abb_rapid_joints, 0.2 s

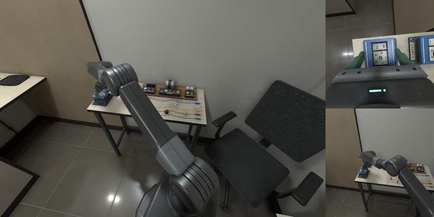R joints -67 70 27 20 62 -45, 377 755 70, -13 45 -88, 96 27 0, 90. Torso joints 406. Camera -96 39 650, 64 30 -71, 43 -90 0
MoveAbsJ [-66.9,69.6,27.2,19.6,62.0,-44.9], vmax, fine, tool0;
g_MoveTo 90.5;
Set_torso [406.4];

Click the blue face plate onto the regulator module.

MoveAbsJ [-66.9,69.7,27.0,19.6,62.0,-44.9], vmax, fine, tool0;
g_MoveTo 80.6;
